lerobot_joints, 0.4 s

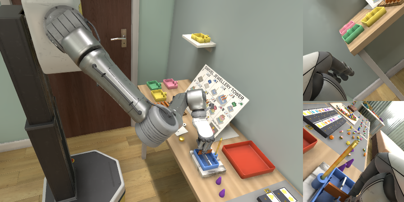R joints 34 50 -60 97 33 -113 141, 548 -430 878, -9 -12 -99, -5 -99 13, 0, tips 18 45 133, 18 58 135, 7 48 68, -11 47 60. L joints -50 11 -12 134 0 -40 0, 246 310 833, 13 5 -99, -99 5 -13, 104, tips 9 10 133, 25 -112 135, 7 -113 135, -11 -113 131. Torso joints 859. Base. Camera 101 -895 1550, 31 75 -58, 94 -33 6
{"right_j1.pos": 34.2, "right_j2.pos": 49.6, "right_j3.pos": -60.5, "right_j4.pos": 97.0, "right_j5.pos": 32.6, "right_j6.pos": -113.5, "right_j7.pos": 140.9, "right_grip.pos": 0, "right_thumb_x.pos": 17.8, "right_thumb_y.pos": 45.4, "right_thumb_z.pos": 133.3, "right_index_x.pos": 17.9, "right_index_y.pos": 58.2, "right_index_z.pos": 135.1, "right_middle_x.pos": 7.0, "right_middle_y.pos": 48.4, "right_middle_z.pos": 67.7, "right_ring_x.pos": -10.8, "right_ring_y.pos": 47.1, "right_ring_z.pos": 60.3, "left_j1.pos": -49.9, "left_j2.pos": 10.6, "left_j3.pos": -11.9, "left_j4.pos": 133.9, "left_j5.pos": 0.5, "left_j6.pos": -39.7, "left_j7.pos": 0.3, "left_grip.pos": 100, "left_thumb_x.pos": 8.8, "left_thumb_y.pos": 9.9, "left_thumb_z.pos": 133.1, "left_index_x.pos": 24.9, "left_index_y.pos": -112.5, "left_index_z.pos": 134.8, "left_middle_x.pos": 6.5, "left_middle_y.pos": -112.6, "left_middle_z.pos": 135.3, "left_ring_x.pos": -11.4, "left_ring_y.pos": -113.2, "left_ring_z.pos": 131.3, "t1.pos": 858.8, "forward.pos": 0.0, "left.pos": 0.0, "turn_left.pos": 0.0}

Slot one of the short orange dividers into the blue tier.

{"right_j1.pos": 33.5, "right_j2.pos": 49.0, "right_j3.pos": -61.0, "right_j4.pos": 95.9, "right_j5.pos": 31.1, "right_j6.pos": -111.8, "right_j7.pos": 141.7, "right_grip.pos": 0, "right_thumb_x.pos": 20.8, "right_thumb_y.pos": 83.4, "right_thumb_z.pos": 110.3, "right_index_x.pos": 26.9, "right_index_y.pos": 16.2, "right_index_z.pos": 106.1, "right_middle_x.pos": 7.0, "right_middle_y.pos": 48.3, "right_middle_z.pos": 68.4, "right_ring_x.pos": -10.8, "right_ring_y.pos": 47.1, "right_ring_z.pos": 60.3, "left_j1.pos": -49.9, "left_j2.pos": 10.6, "left_j3.pos": -11.9, "left_j4.pos": 133.9, "left_j5.pos": 0.5, "left_j6.pos": -39.7, "left_j7.pos": 0.3, "left_grip.pos": 100, "left_thumb_x.pos": 8.8, "left_thumb_y.pos": 9.9, "left_thumb_z.pos": 133.1, "left_index_x.pos": 24.9, "left_index_y.pos": -112.5, "left_index_z.pos": 134.8, "left_middle_x.pos": 6.5, "left_middle_y.pos": -112.6, "left_middle_z.pos": 135.3, "left_ring_x.pos": -11.4, "left_ring_y.pos": -113.2, "left_ring_z.pos": 131.3, "t1.pos": 858.8, "forward.pos": 0.1, "left.pos": 0.0, "turn_left.pos": 0.0}
